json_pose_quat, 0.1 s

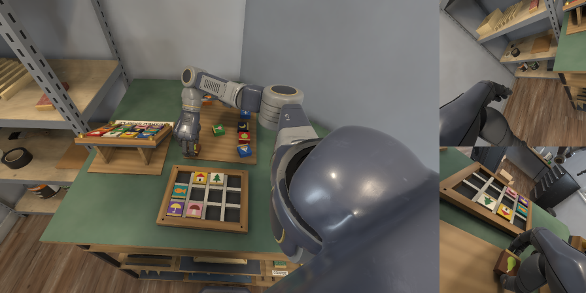R 505 -310 31, 0 0 -100, -53 85 0, 38, tips 15 19 124, 23 72 126, 6 72 126, -10 40 64, -21 40 57. L 373 341 204, 0 0 -100, -100 0 0, 96, tips 15 12 123, 21 -106 124, 4 -106 125, -13 -107 122, -28 -104 102. Base. Head -43 49. Camera 91 -53 591, 48 -45 -76, -68 -73 0
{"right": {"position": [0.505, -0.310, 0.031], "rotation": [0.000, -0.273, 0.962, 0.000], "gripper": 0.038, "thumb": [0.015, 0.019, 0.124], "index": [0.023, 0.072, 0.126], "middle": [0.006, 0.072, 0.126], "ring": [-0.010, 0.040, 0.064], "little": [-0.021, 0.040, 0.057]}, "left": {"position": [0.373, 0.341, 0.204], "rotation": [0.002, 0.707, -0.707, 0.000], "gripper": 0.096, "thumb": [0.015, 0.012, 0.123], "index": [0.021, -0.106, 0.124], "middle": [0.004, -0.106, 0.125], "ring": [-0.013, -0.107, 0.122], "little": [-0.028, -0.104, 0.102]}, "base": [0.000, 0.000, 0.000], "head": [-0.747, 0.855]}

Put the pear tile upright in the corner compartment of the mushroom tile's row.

{"right": {"position": [0.505, -0.310, 0.032], "gripper": 0.022, "thumb": [0.016, 0.031, 0.123], "index": [0.023, 0.065, 0.125], "middle": [0.006, 0.065, 0.124], "ring": [-0.010, 0.040, 0.061], "little": [-0.020, 0.039, 0.056]}, "head": [-0.744, 0.855]}
